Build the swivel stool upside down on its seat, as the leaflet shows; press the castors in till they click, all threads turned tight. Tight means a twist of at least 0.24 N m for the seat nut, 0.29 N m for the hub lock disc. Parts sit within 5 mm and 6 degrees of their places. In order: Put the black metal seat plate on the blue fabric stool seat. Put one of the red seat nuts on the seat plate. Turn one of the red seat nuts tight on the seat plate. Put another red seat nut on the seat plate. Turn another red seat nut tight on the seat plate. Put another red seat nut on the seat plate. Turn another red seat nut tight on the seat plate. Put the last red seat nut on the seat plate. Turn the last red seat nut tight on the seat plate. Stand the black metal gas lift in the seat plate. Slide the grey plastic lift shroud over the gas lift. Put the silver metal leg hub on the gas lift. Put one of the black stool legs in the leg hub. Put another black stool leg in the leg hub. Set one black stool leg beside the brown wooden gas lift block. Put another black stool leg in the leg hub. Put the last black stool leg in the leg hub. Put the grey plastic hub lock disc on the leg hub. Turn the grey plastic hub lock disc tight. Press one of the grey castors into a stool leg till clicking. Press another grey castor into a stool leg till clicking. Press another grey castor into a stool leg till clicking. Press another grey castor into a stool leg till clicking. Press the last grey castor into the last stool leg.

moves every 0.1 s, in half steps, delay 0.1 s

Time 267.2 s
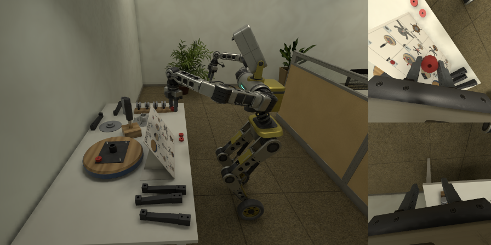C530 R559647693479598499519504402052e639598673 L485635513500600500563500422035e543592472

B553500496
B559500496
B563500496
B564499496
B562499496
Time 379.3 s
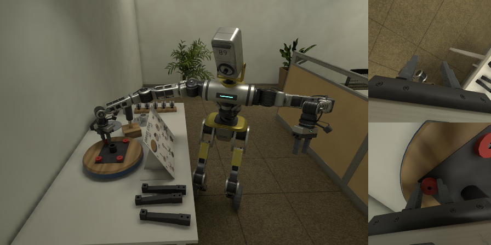C530 R378694512500600500589500454033e441625544 L638651434491596473409481464052e693617497

hold
hold
R500500500500500500512
hold
hold
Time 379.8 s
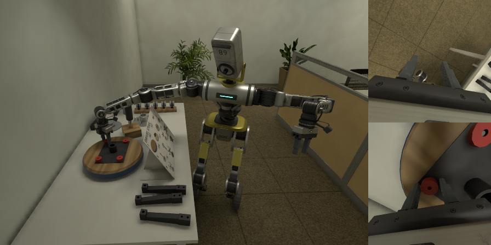C530 R378694512500600500584500446045e441625544 L638651434491596473408481464052e693617497

hold
R500500500500492500500
R500500500500456500500
R500500500500418500500
R500500500500400500500
R500500500500396500500
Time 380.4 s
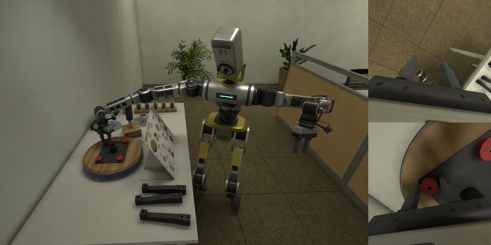C530 R378694512500600500597500475045e441625544 L638651434491596473408481464052e693617497

R500500500500396500500
R500500500500396500500
R500500500501396502500
R500500500501398502500
R500500500500398500500
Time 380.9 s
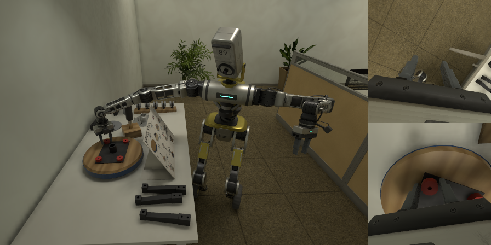C530 R378694512500600500574500567045e441625544 L638651434491596473408481464052e693617497

R500500500500396500500
R500500500500396500500
R498500501500396500500
R500500500500396500500
R502500499500396500500
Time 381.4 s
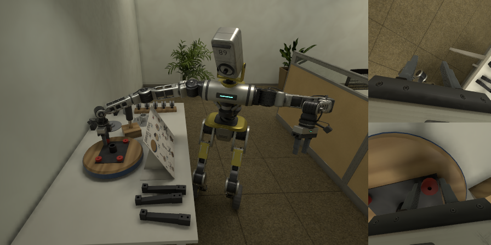C530 R378694512500600500486500599045e441625544 L638651434491596473408481464052e693617497

R500500500500398500500
R498500501500398500500e498494494
R500500500500396500500
R500500500500396500500
R500500500500396500500
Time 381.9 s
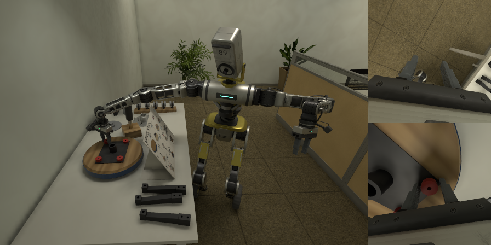C530 R378694512500600500410500543045e441624543 L638651434491596473408481464052e693617497

R499500498500396500500
R500500500500396500500
R500500500500398500500
R500500500500398500500
R500500500500396500500
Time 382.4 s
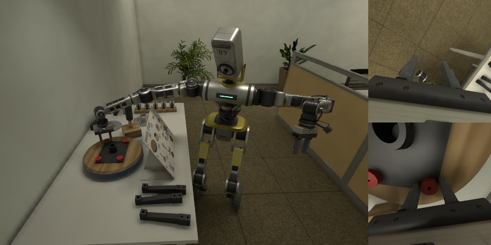C530 R378694512500600500414500449045e441625543 L638651434491596473408481464052e693617497

R500500500500396500500
R500500500500396500500
R500500500500396500500
R500500500501404502500
R500500500501440502500
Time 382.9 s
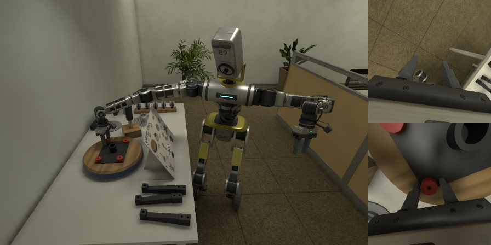C530 R378694512500600500495500400045e441625543 L638651434491596473408481464052e693617497

hold
hold
hold
R500500500499500498495
hold
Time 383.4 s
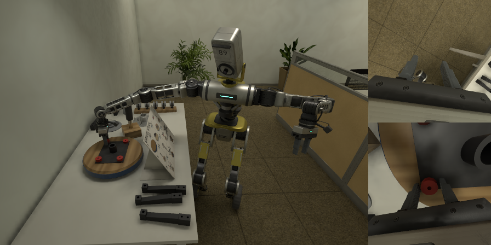C530 R378694512499600500521500402045e441625544 L638651434491596473408481464052e693617497

R500500500500500500495
hold
R500500500500500500495
hold
R500500500500500500495
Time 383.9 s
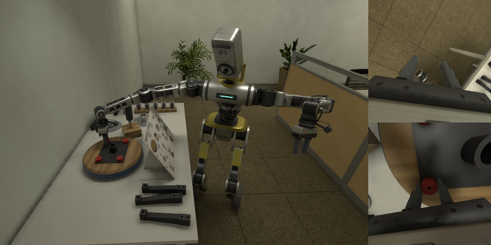C530 R378694512500600500521500402033e441625544 L638651434491596473408481464052e693617497

hold
R500500500500524500500
R500500500500566500500
R500500500500594500500
R500500500500602500500
R500500500500602500500
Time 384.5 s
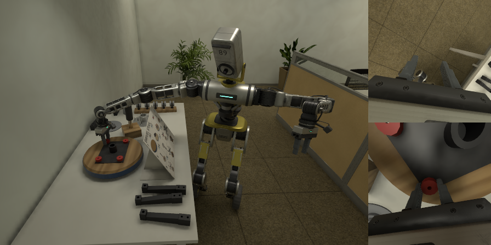C530 R378694512500600500470500405033e441625544 L638651434491596473408481464052e693617497

R500500500500602500500
R500500500500604500500
R499500498500604500500
R499500498500604500500
R499500498500604500500
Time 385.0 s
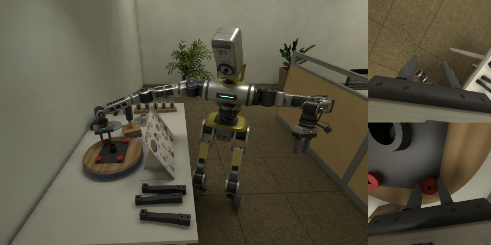C530 R378694512500600500404500471033e441625543 L638651434491596473408481464052e693617497

R499500498500604500500
R499500498500604500500
R499500498500604500500
R499500498500604500500
R499500498498602501500
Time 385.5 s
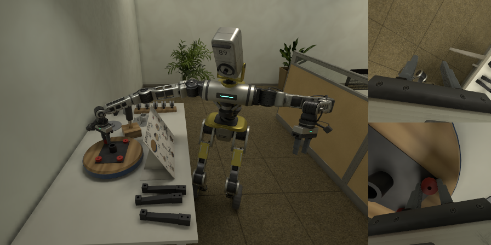C530 R378694512500600500423500564033e441625543 L638651434491596473409481464052e693617497

R499500498500602500500
R497500499500604500500
R497500499499604503500e497492502
R497500499501604502500
R497500499500604500500
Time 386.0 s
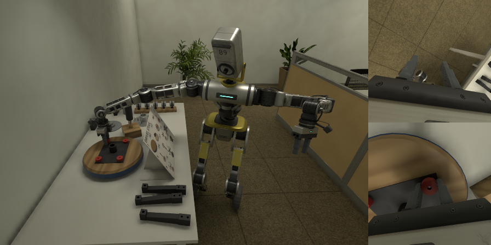C530 R378694512500600500510500600033e441625543 L638651434491596473409481464052e693617497

R497500499499604503500
R497500499501604502500
R497500499500604500500
R497500499500604500500
R498500501500602500500
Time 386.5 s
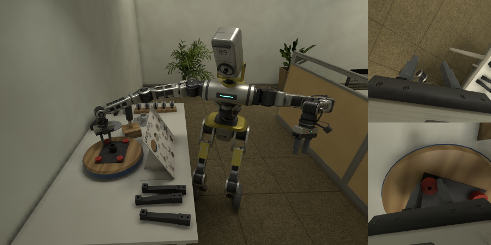C530 R378694512500600500588500547033e441624543 L638651434491596473408481464052e693617497

R498500501500602500500
R498500501500604500500
R498500501500604500500
R498500501500580500500
R500500500500538500500
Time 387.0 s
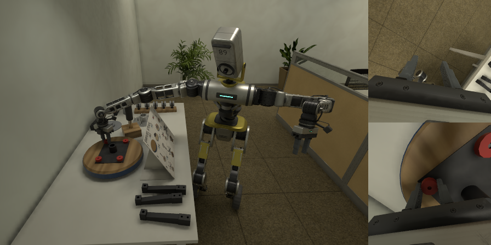C530 R378694512500600500589500455033e441625543 L638651434491596473409481464052e693617497

R500500500500510500500
hold
hold
R500500500500500500512
hold
hold
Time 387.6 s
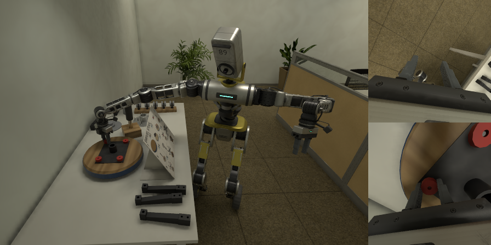C530 R378694512500600500584500446044e441624543 L638651434491596473408481464052e693617497

hold
R500500500500476500500
R500500500500434500500
R500500500500406500500
R500500500500398500500
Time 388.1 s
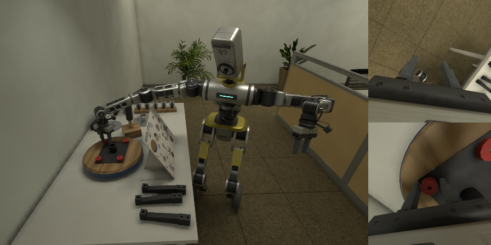C530 R378694512500600500597500476045e441625543 L638651434491596473408481464052e693617497

R500500500500396500500
R500500500500396500500
R500500500500398500500
R500500500500398500500
R500500500500396500500
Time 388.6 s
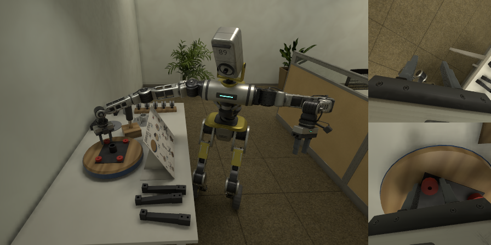C530 R378694512500600500574500567045e441625543 L638651434491596473408481464052e693617497

R500500500500396500500
R500500500500396500500
R498500501500396500500
R498500501498396501500
R500500500498398501500
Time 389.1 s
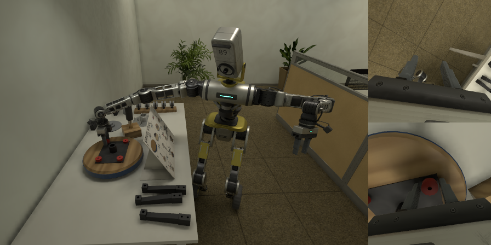C530 R378694512500600500485500599045e441625543 L638651434491596473408481464052e693617497

R500500500500398500500
R500500500500396500500
R500500500500396500500
R500500500501396502500
R500500500500396500500
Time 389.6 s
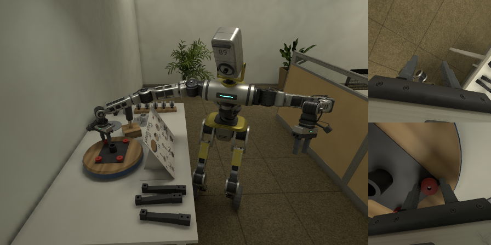C530 R378694512500600500409500542045e441625543 L638651434491596473408481464052e693617497

R500500500500398500500
R500500500500398500500
R500500500500396500500
R500500500500396500500
R500500500500396500500
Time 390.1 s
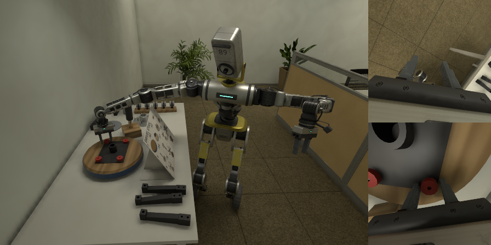C530 R378694512500600500414500448045e441625543 L638651434491596473408481464052e693617497

R500500500500396500500
R500500500500396500500
R500500500500396500500
R500500500500398500500
R500500500501420502500
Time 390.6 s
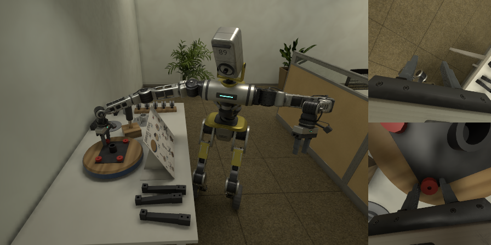C530 R378694512500600500496500400045e441625544 L638651434491596473408481464052e693617497

R500500500501462502500
hold
hold
hold
R500500500500500500495
hold
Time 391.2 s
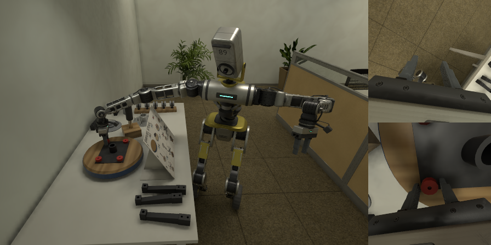C530 R378694512499600500522500402045e441625544 L638651434491596473408481464052e693617497

R500500500500500500495
hold
R500500500500500500495
hold
R500500500500500500495
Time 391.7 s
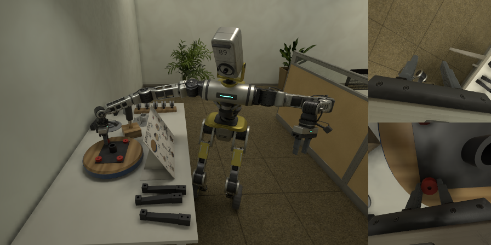C530 R378694512499600500522500402033e441625544 L638651434491596473408481464052e693617497

hold
R500500500500524500500
R500502500500564500500
R500502500499594498500
R500502500499602498500
R500502500500602500500
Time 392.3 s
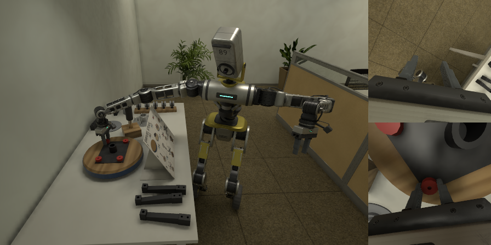C530 R378694512499600500471500404033e441626544 L638651434491596473409481464052e693617497

R500502500500604500500
R500502500500604500500
R499502498500604500500
R499502498500604500500
R499502498498604501500
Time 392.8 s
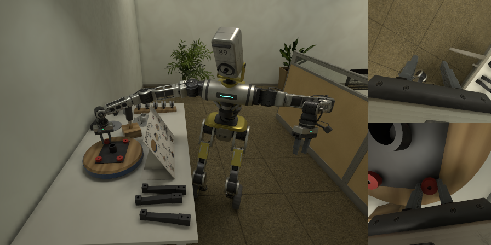C530 R378694512500600501404500471033e441626543 L638651434491596473409481464052e693617497

R499502498498604501500
R499502498498604501500
R499502498498604501500
R499500498498602501500
R499500498498602501500
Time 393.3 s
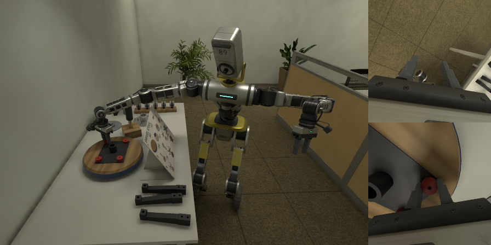C530 R378695512500600500423500563033e441626543 L638651434491596473408481464052e693617497

R499500498498604501500
R497502499498604501500
R497502499500604500500
R497502499500604500500
R497502499501604502500
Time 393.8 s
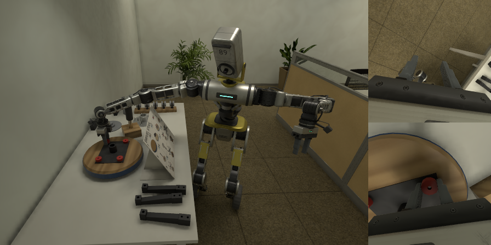C530 R378695512501600500510500600033e441626543 L638651434491596473409481464052e693617497

R497502499501604502500
R497502499501604502500
R498502501501604502500
R498502501501604502500
R498500501500604500500
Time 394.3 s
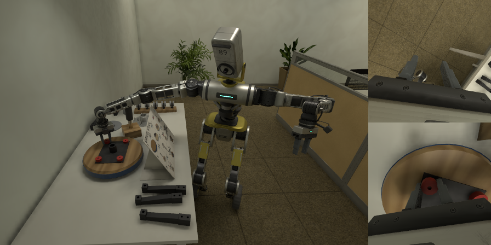C530 R378695512500600500588500547033e441626544 L638651434491596473408481464052e693617497

R498500501500604500500
R498502501500602500500
R498502501500602500500
R498502501500580500500
R500500500500540500500
